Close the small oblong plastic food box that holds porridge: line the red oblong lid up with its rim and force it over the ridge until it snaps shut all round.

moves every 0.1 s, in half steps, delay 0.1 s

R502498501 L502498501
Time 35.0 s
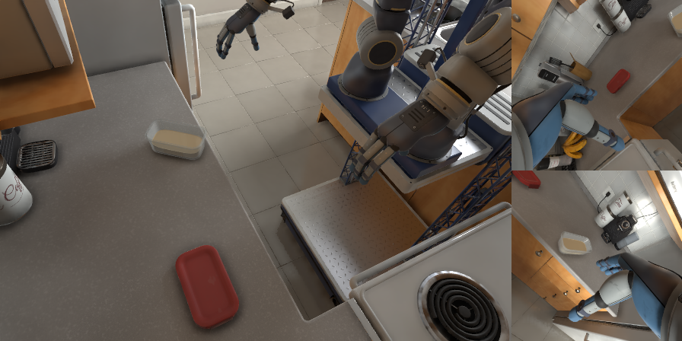C551 R497629455500600500410500456080t513490603i518589604m503590605r489590602e586537473 L558603339500600500590500544081t513510603i518411604m503411605r489410602e628536413

Rt500499500i500502500
Rt500493497i500508496m500505498r500502499
Rt499487493i500516491m500512493r500508496
Rt500482488i500517489m500514491r500512493
Rt499485489i500515489m500514490r500518487
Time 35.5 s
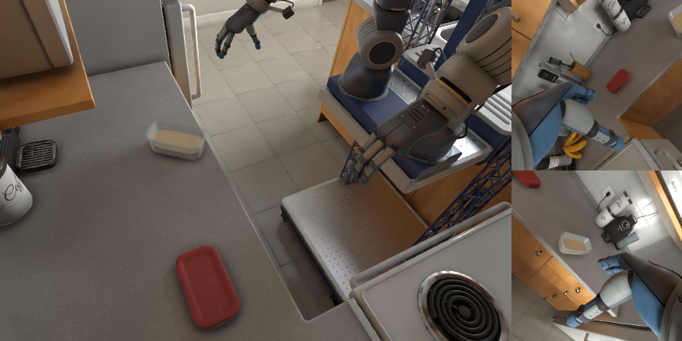C551 R497629455500600500410500456080t512481600i518597601m503597602r489594600e586537473 L558602339500600500590500544081t513510603i518411604m503411605r489410602e628536413

Rt501491492i500511491m500511492
Rt500494494i500508492m500507494
Rr500504497
Ri500504495
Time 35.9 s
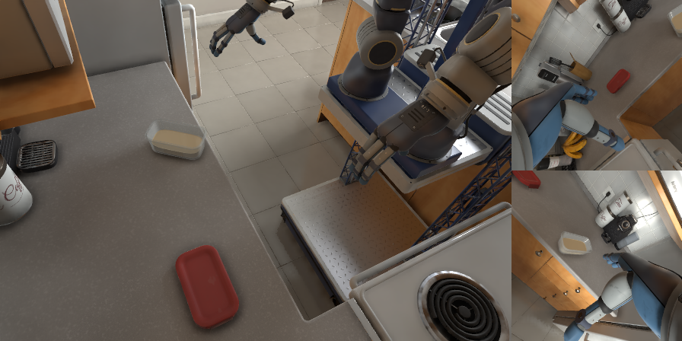C551 R497629455500600500410500456080t513469590i517609592m503610592r489610589e586537473 L558602339500600500590500544081t513510603i518411604m503411605r489410602e628536413

Ri500498500m500499501r500499501
R501502484t500505504i500492505m500495504r500495504
R499506460i500493505
R498512433t500504504i500495504m500495504r500495504
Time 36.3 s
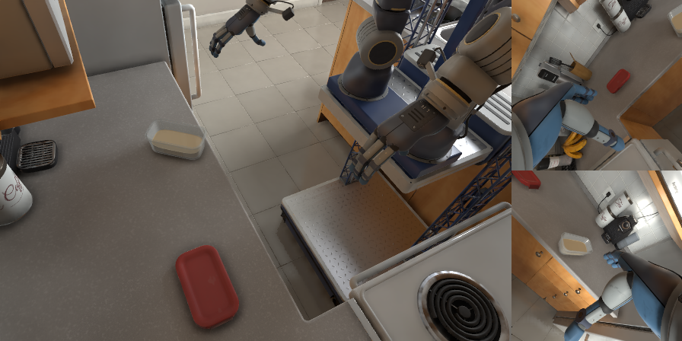C551 R496630453500600500410500456080t513471591i517606593m503608593r489608590e585537473 L558602339500600500590500544081t513510603i518411604m503411605r489410602e628536413

R496518412
R493520398t500501501
R492520392
R492520392t500504502i500495502m500497501 L504498501
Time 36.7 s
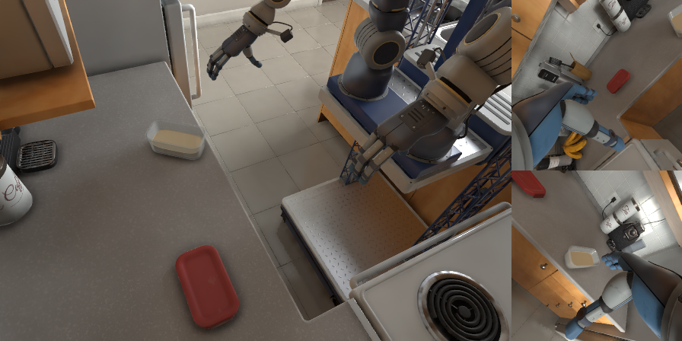C551 R495633436500600501410501456080t513474594i517603595m503604596r489604593e579538470 L558602339500600500590500544081t513510603i518411604m503411605r489410602e628536413

R495520392t500500501i501500500m500500501
R495520392t500503502i500497502m500498501
R495522392t500511506i500493503m500496501e475522424
R493522391t500501500i500499500m500499500
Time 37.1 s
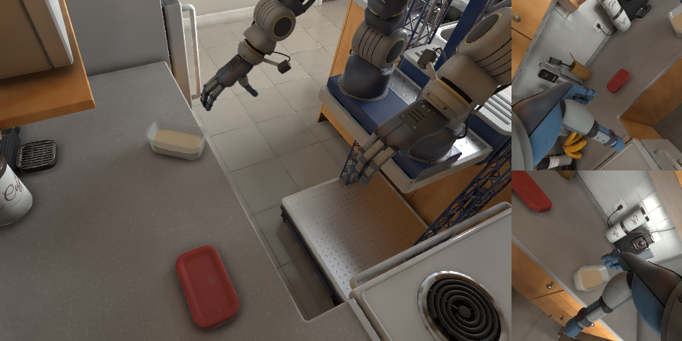C551 R493639410500600501410501456080t513476596i518601596m503602597r489604593e572541456 L558602339500600500590500544081t513510603i518411604m503411605r489410602e628536413

R492522392t500497498i500504498m500502499
R495520392
R494520393
R494522393
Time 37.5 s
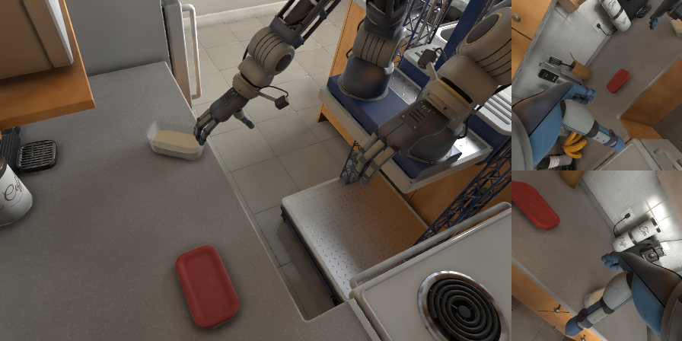C551 R492644386500600500410501456080t513476595i518603596m503603597r489604593e569548439 L558602339500600500590500544081t513510603i518411604m503411605r489410602e628536413

R492522392
R494520393
R493520395
R493520395499498502500
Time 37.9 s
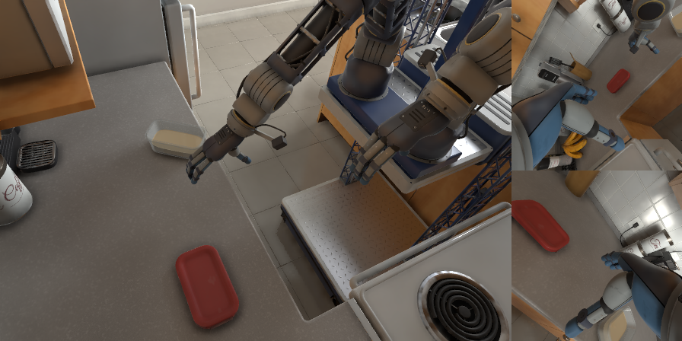C551 R490648366500600500410501456080t512475595i518603595m503603597r489604593e567558422 L558602339500600500590500544081t513510603i518411604m503411605r489410602e628536413

R491522394
R493522395
R493524395
R492528397
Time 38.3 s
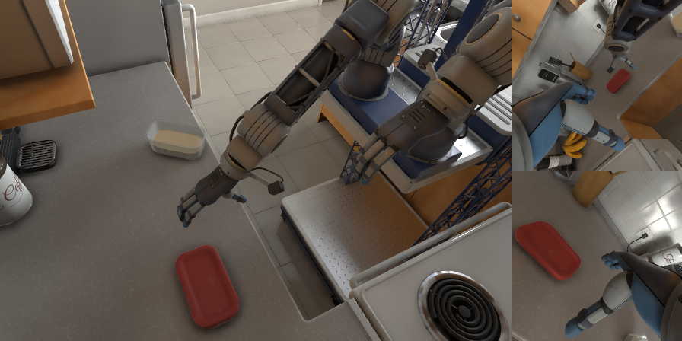C551 R488654340500600501411500455080t513475595i518603595m503603596r489604593e564573408 L558602339500600500590500544081t513510603i518411604m503411605r489410602e628536413

R492538399
R493548412
R495556431
R499552453
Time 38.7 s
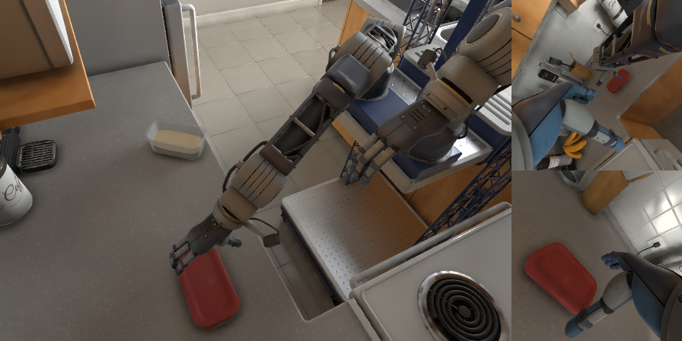C551 R486664319500600501411501455080t513475595i518603595m503603596r489604593e558597397 L558602339500600500590500544081t513510603i518411604m503411605r489410602e628536413

R499544473
R499526487
R500510497
hold
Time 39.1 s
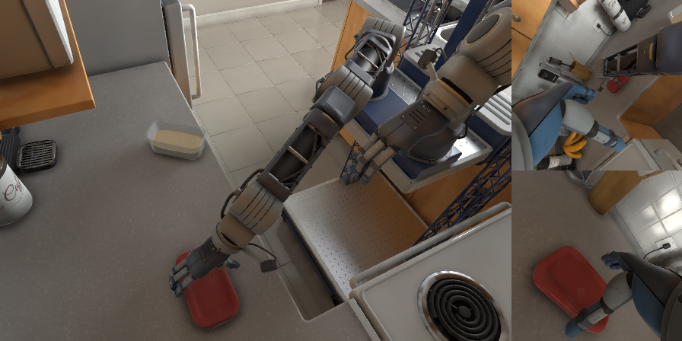C551 R486672314500600500411500455080t513475595i518603595m503603596r489604593e554614395 L558602339500600500590500544081t513510603i518411604m503411605r489410602e628536413

hold
hold
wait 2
R503494502
hold
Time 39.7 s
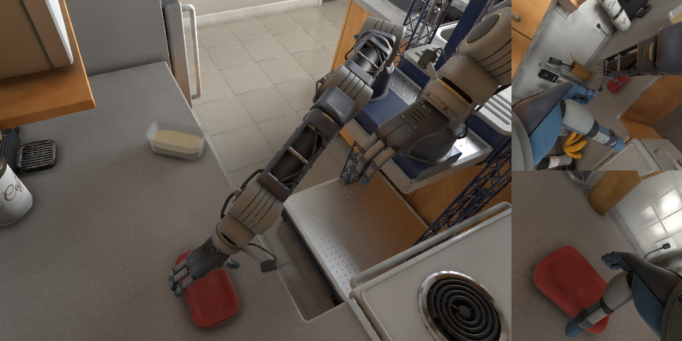C551 R486672314500600500411500455080t513475595i518603595m503603596r489604593e554614395 L558602339500600500590500544081t513510603i518411604m503411605r489410602e628536413

hold
hold
R499512502
R498528503
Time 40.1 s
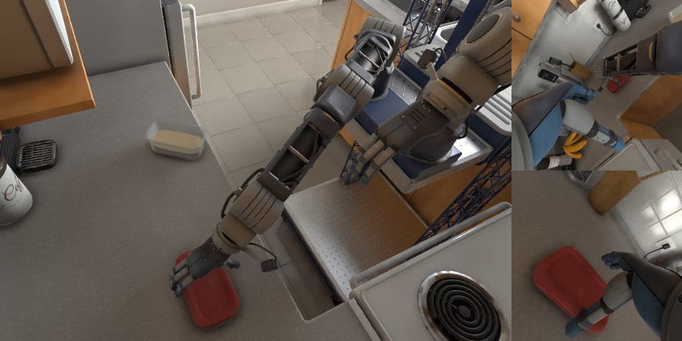C551 R486672314500600500411500455080t513475595i518603595m503603596r489604593e554613394 L558602339500600500590500544081t513510603i518411604m503411605r489410602e628536413

R498538503
R500536503t500503502i500497502m500497502r500497502
R502530501t500502501i500498501m500499500
R502520501t500505503i500496502m500498501
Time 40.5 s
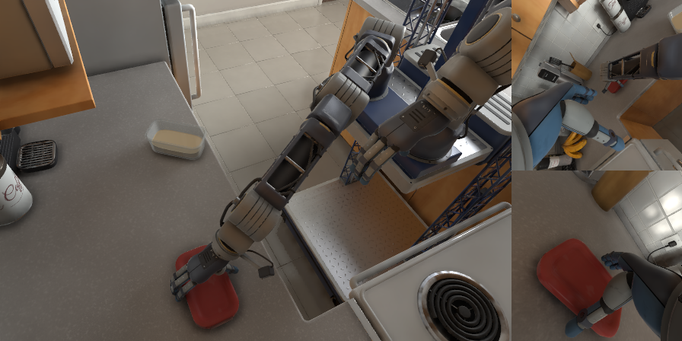C551 R486679314500600500411500455080t513475595i518603596m503603597r489604594e553618394 L558602339500600500590500544081t513510603i518411604m503411605r489410602e628536413

Rt500501501i500499500m500501500
Rt500503502i500498502m500499501r500497502
R502498501i500498501r500495503
Rt500504502i500496502m500497501r500495503
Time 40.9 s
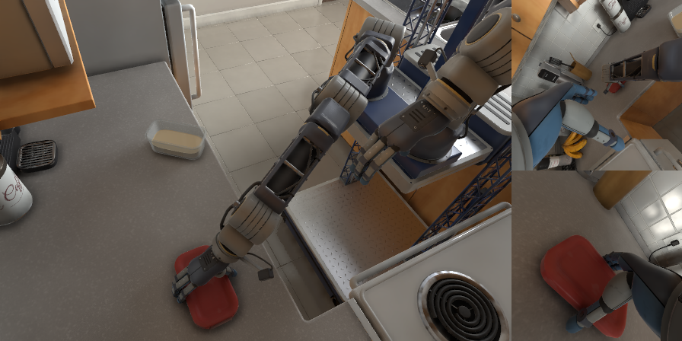C551 R486682314500600500411500455080t512479597i518600598m503602598r490600596e553620394 L558602339500600500590500544081t513510603i518411604m503411605r489410602e628536413

Ri500496502m500497502r500496503
Rt500503501
Rr500498501
Rt500503501i500497502m500498501r500498501
Ri500497502r500498501
Rt500502502i500496502m500498501r500498501
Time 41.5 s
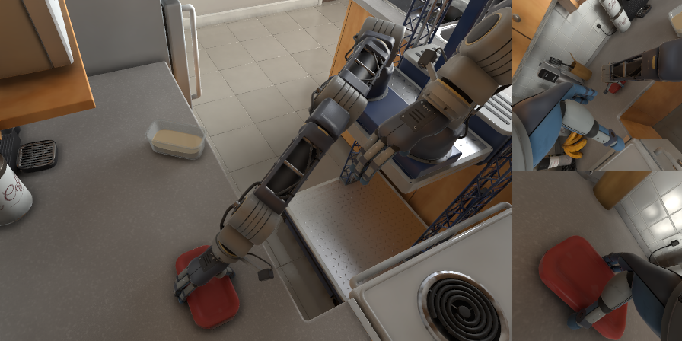C551 R486682314500600500411500455080t512483599i518597599m503598600r490595599e553621394 L558602339500600500590500544081t513510603i518411604m503411605r489410602e628536413

Rt501503502m500498501r500498501
R502496504t501505502i500495502m500497501r500497501
R503476507t501507502i500495502m500497501
R500452510500498500500t500507502i500495502r500499500
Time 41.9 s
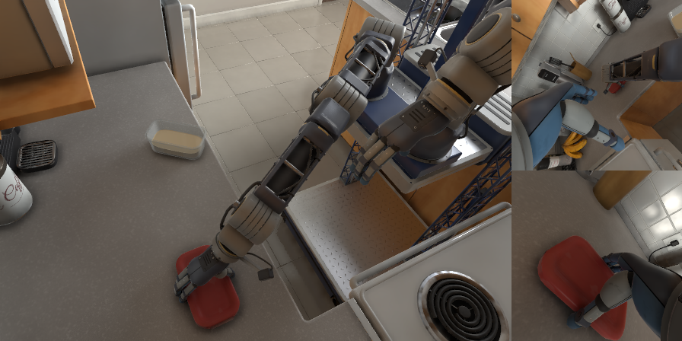C551 R486682314500600500411500455080t512483600i518596600m503596601r490593600e553620394 L558602339500600500590500544081t513510603i518411604m503411605r489410602e628536413

R493432527500494500500t499507502i500494502m500498501
R487426550500488500500t499507502i500493503m500498501r500498501
R481438572500482500500t499508502
R477460589500478500500t499508502i499492503m500497501
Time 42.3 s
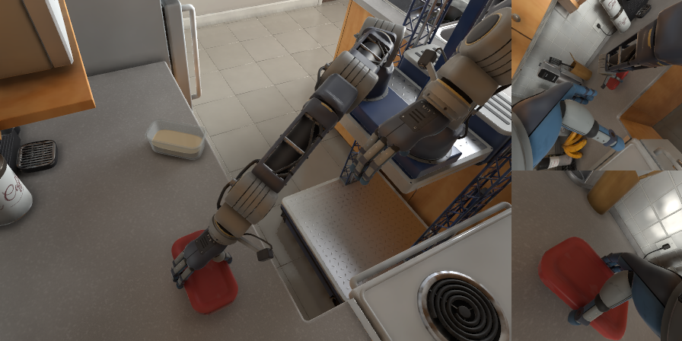C551 R484670320500600500413500451080t513487601i518595600m503594602r490593600e554603397 L558602339500600500590500544081t513510603i518411604m503411605r489410602e628536413

R472478600500476500500r500496501 L500498503
R473488601501476498500
R473492601501476498500
R473492601500474500500
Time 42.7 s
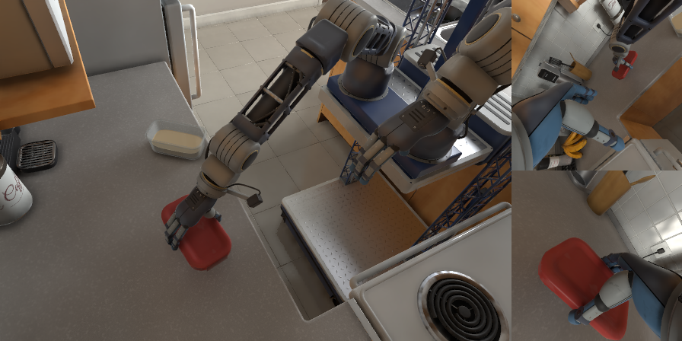C551 R478664339500600500423500437080t513487601i517595600m503593602r489593600e548583411 L558602339500600500590500544081t513510603i518411604m503411605r489410602e628536413

R473490601500474500500
R473490601500474500500t498507502r501497501
R473490601500474500500
R473492601500476500500
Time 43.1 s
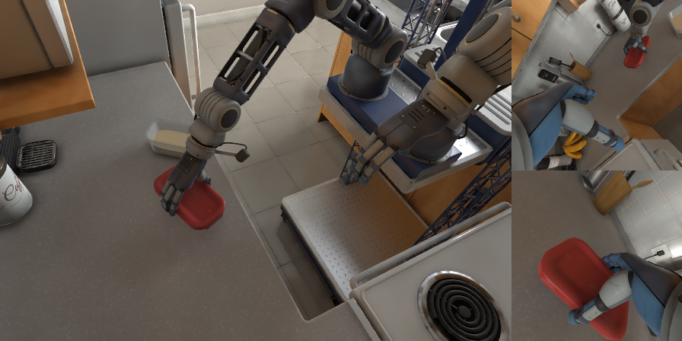C551 R473663358500600500434500424080t513487601i517595600m503593602r489593600e535574432 L558602339500600500590500544081t513510603i518411604m503411605r489410602e628536413

R473492601501476498500
R473492601501474498500
R472492603498474499500t497507502i500493503r501496501
R472492603498474499500
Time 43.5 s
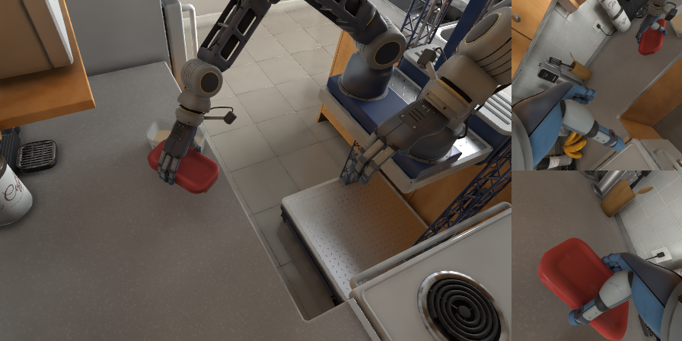C551 R466661382500600500452500412080t513486601i517595600m503593602r490593600e525573456 L558602339500600500590500544081t513510603i518411604m503411605r489410602e628536413

R472492600500476500500
R472492595500476500500
R477494586500478500500
R482498575500482500500t499507502i500494502r500496502
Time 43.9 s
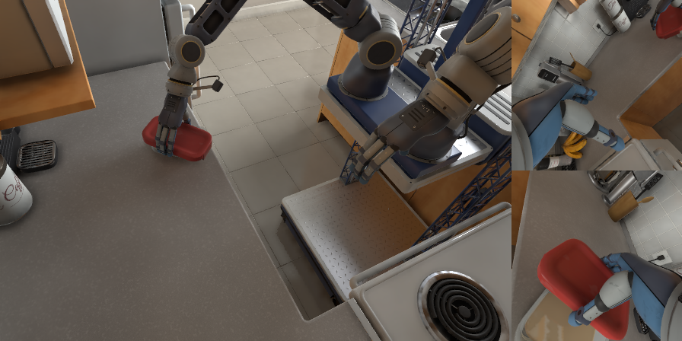C551 R459660403500600500469500405080t511486601i518595601m503593602r490593600e520578478 L558602339500600500590500544081t513510603i518411604m503411605r489410602e628536413

R489508551500488500500
R493514531501492498500
R498510513t500507502m501497501r500494502
hold
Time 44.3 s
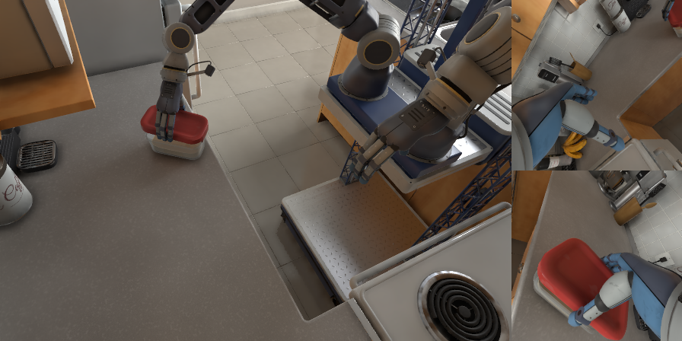C551 R456661414500600500479500402080t511486601i518595601m503593602r490593601e518583487 L558602339500600500590500544081t513510603i518411604m503411605r489410602e628536413

R502498501
hold
R502500501497500500500
R500506503485498497500
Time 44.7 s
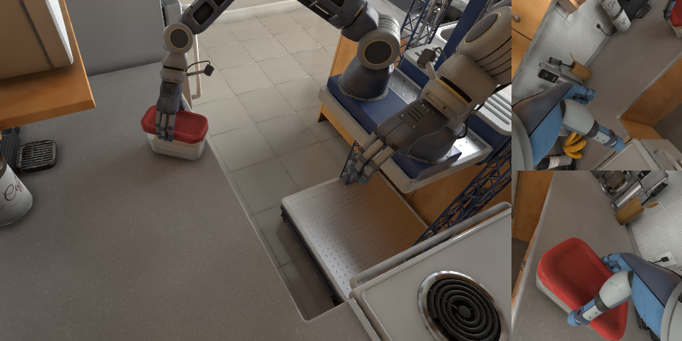C551 R456662416500600500480500402080t513486601i518595601m504593603r489592601e518584487 L558602339500600500590500544081t513510603i518411604m503411605r489410602e628536413

R500514507475498494500
R500518510473498496500
R503518507480498501500
R504516505489500502500
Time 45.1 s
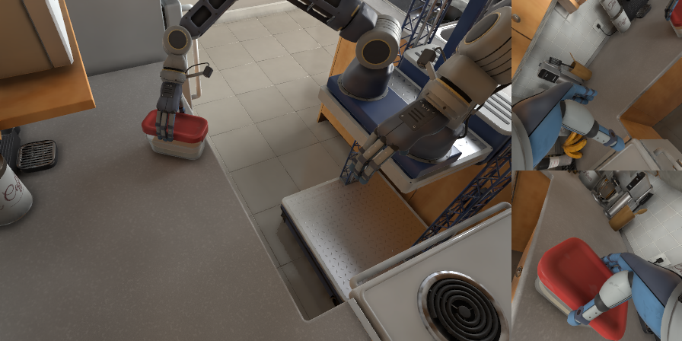C551 R456665416503599488480489403080t513486601i518595601m504593603r489592601e515592495 L558602339500600500590500544081t513510603i518411604m503411605r489410602e628536413

R504512501
R501508496i499495502m500497501r501494502
R499504492503500500500
R499504492508500499500
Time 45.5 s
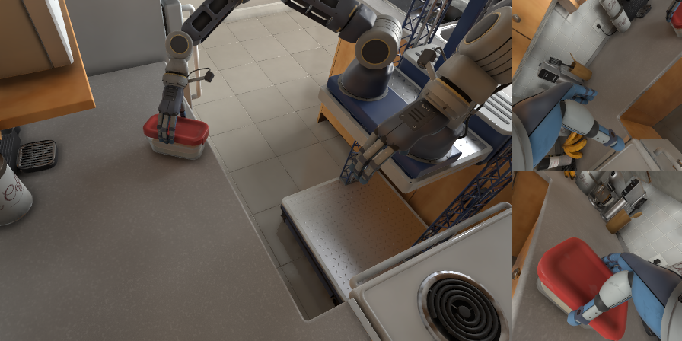C551 R456668416502598481481482404080t513486601i518595601m504593603r489592601e515596498 L558602339500600500590500544081t513510603i518411604m503411605r489410602e628536413

R500504493511500498500
R502504494517500497500
R501506496519500497500
R502506497514500498500
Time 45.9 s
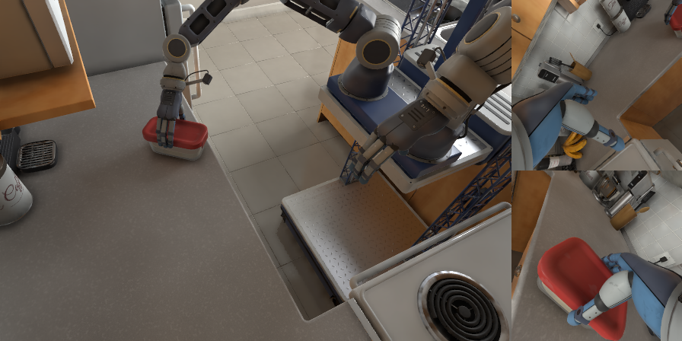C551 R455670415504599489481490402080t513486601i517595601m503593603r490592601e514593492 L558602340500600500590500544081t513510603i518411604m503411605r489410602e628536413

R502506501507500500500
R503504502503500500500
hold
hold
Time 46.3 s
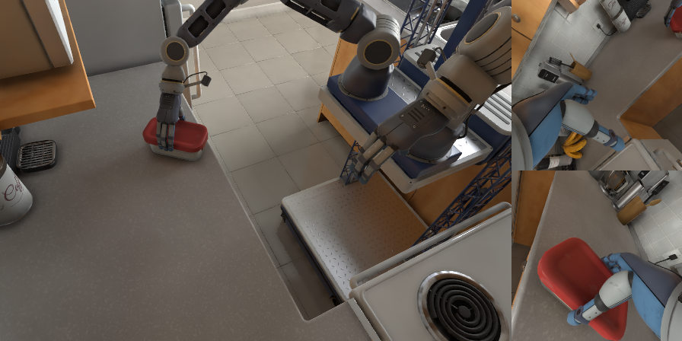C551 R455671415505600496481497402080t513486601i517595601m503593603r490592601e514592488 L558602339500600500590500544081t513510603i518411604m503411605r489410602e628536413

R502506501t497512503i500492503m500495501r500492502
R502514501t497513503m500494501
R503518500
R504524501t496513503
R503528502t500518504i500488504m500497500r500497501
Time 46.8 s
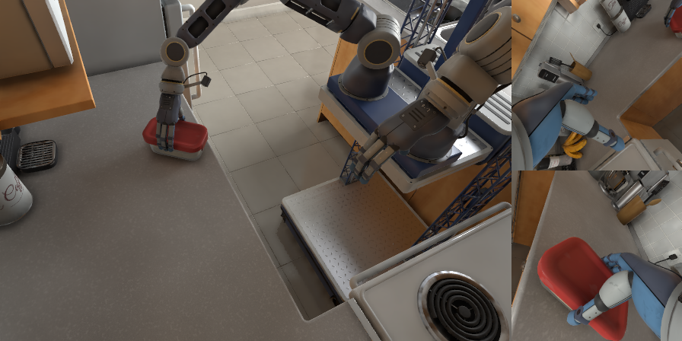C551 R455671415505600496480497402080t513486601i518595601m503592603r490592601e514592487 L558602339500600500590500544081t513510603i518411604m503411605r489410602e628536413

R503530502
hold
hold
R504514501
R506504502
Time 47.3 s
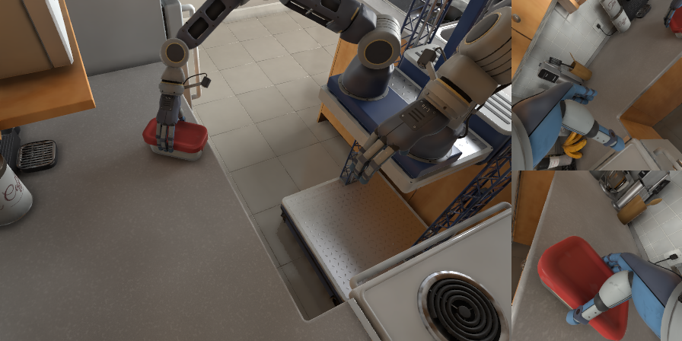C551 R455672415504600496481497402080t515486601i518595600m504593602r490593601e513593487 L558602340500600500590500544081t513510603i518411604m503411605r489410602e628536413

R504496501
R504490501
R504484501
R503482500 L504498501
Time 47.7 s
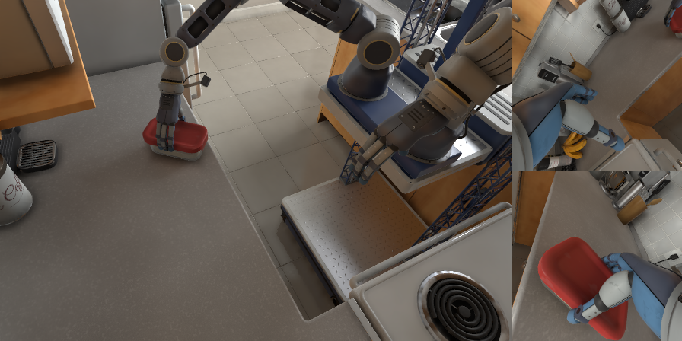C551 R455671415505600497481498402080t514487601i518595601m503593603r489593601e514592487 L558603339500600500590500544081t513510603i518411604m503411605r489410602e628536413

R502486501
hold
hold
hold
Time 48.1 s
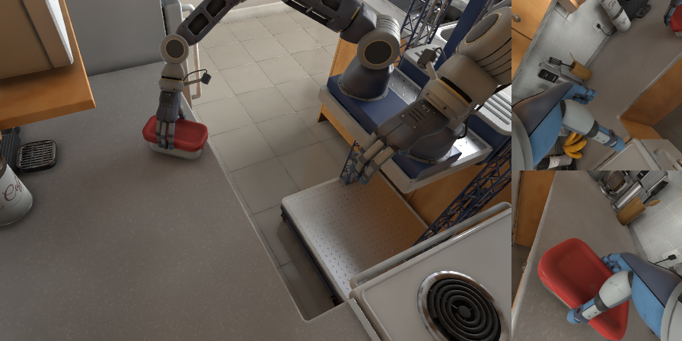C551 R455669415505600496481497402080t514487602i518595601m503593603r489593601e514591488 L558602339500600500590500544081t513510603i518411604m503411605r489410602e628536413

R503502500
R503506500
R502506501
R500502500t499512503i500491504r500497501
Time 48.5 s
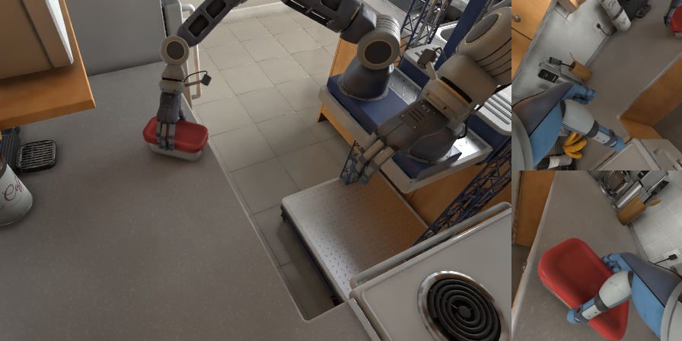C551 R456671415505600496481497402080t514487602i518595601m503593603r489593601e514591488 L558602339500600500590500544081t513510603i518411604m503411605r489410602e628536413

Rt500504501i500497501m500499500r500499500
Rt500499499i500501499m500501499r500501499
R503498502t499497498i500502498m500503498r500503498
Rt498496498i500503498m500504498r500504498
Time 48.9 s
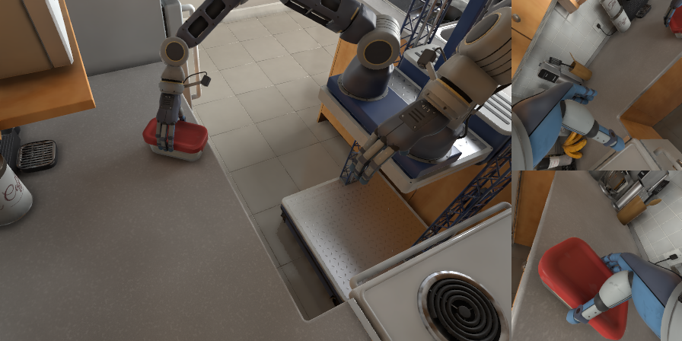C551 R455671415505600496481497402080t515486601i518597600m503594602r489594600e514592487 L558602339500600500590500544081t513510603i518411604m503411605r489410602e628536413

Rm500503498
Rt500497499r500503498
Rt498497498i500499500m500501499r500503498
R503496500t500496498i500504498m500506497r500506495
R503482500t500494496
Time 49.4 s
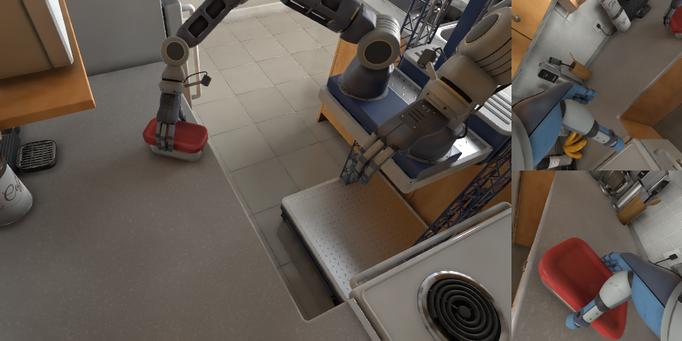C551 R455671415505600496481497402080t513482599i518599598m503598600r489599597e514592488 L558602339500600500590500544081t513510603i518411604m503411605r489410602e628536413

R503462500t499495497i500504498
R507440505t500497498
R519428508
R545434519i500500499
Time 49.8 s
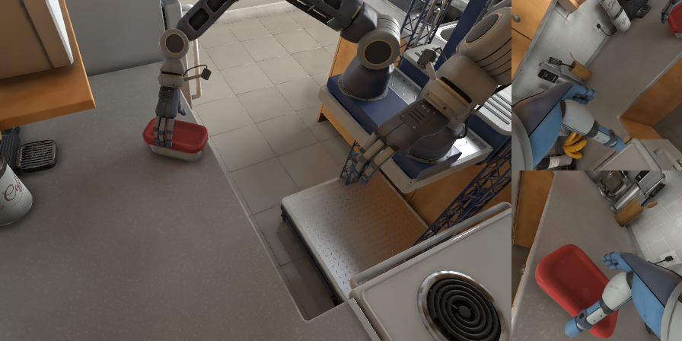C551 R456664415505600496481497402080t512476596i518603596m503603597r489604593e516587488 L558603339500600500590500544081t513510603i518411604m503411605r489410602e628536413

R568450528
R578464532
R576474531
R565482526
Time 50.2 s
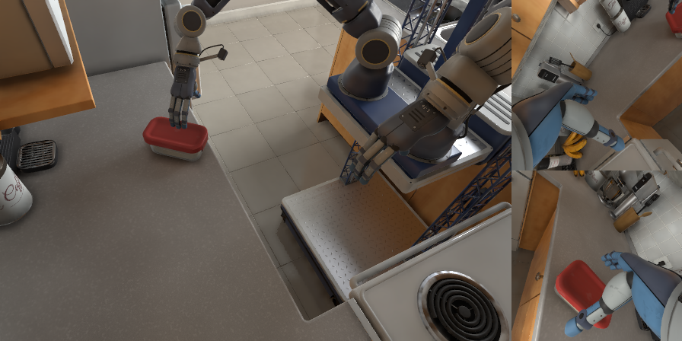C551 R468653420505600496481497402080t513476595i518603595m503603597r489604593e525574495 L558602339500600500590500544081t513510603i518411604m503411605r489410602e628536413

R550486520
R528490509
hold
hold
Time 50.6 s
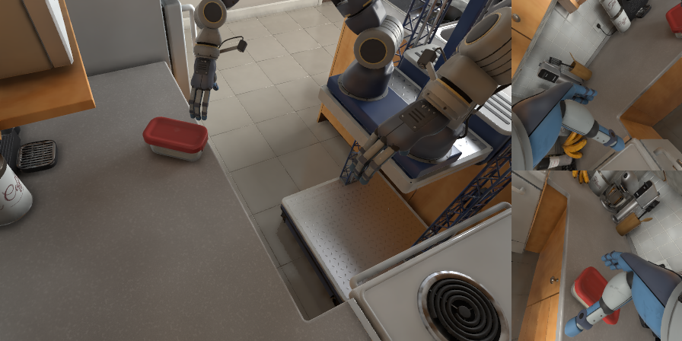C551 R478650424505600496480497402080t513476595i518603595m503603597r489604593e533568500 L558602339500600500590500544081t513510603i518411604m503411605r489410602e628536413

hold
R502498501
hold
hold
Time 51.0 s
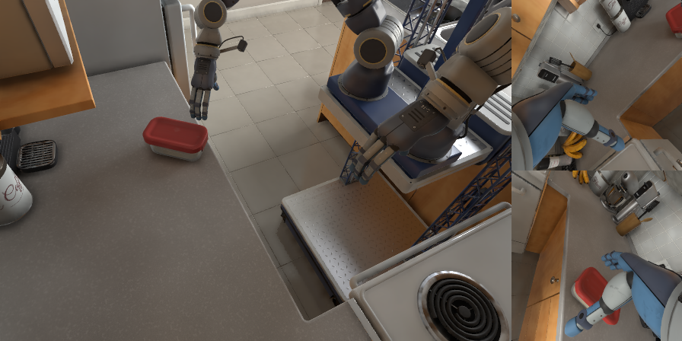C551 R478650424505600496481497402080t513476595i518603595m503603597r489604593e533568500 L558602339500600500590500544081t513510603i518411604m503411605r489410602e628536413

hold
hold
hold
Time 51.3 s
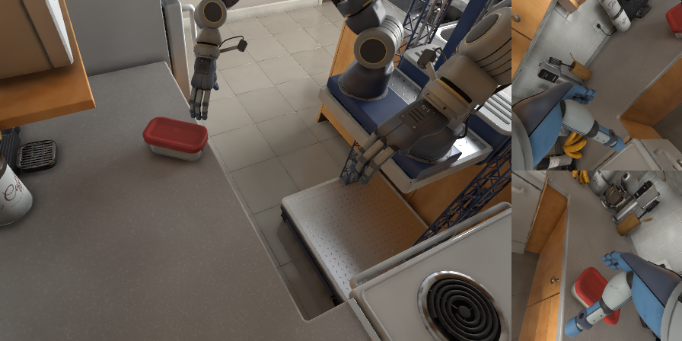C551 R478650424505600496481497402080t513476595i518603595m503603597r489604593e533568500 L558602339500600500590500544081t513510603i518411604m503411605r489410602e628536413

hold
hold
hold
hold
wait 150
done
